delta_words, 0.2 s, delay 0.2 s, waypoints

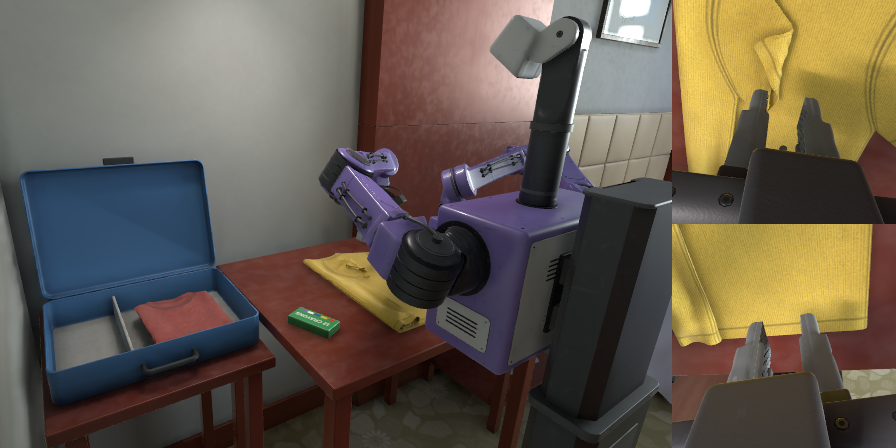R 270 426 966, -12 99 -8, 82 15 56, 26. L 102 426 1159, -15 98 -10, 81 18 56, 26. Base. Camera 587, 1 32 95, 100 -4 0

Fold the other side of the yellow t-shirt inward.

R right 66 up 32 away 86 tipaway 4 tipright 6 L left 24 up 39 near 25 tipaway 4 tipright 7 B501500500
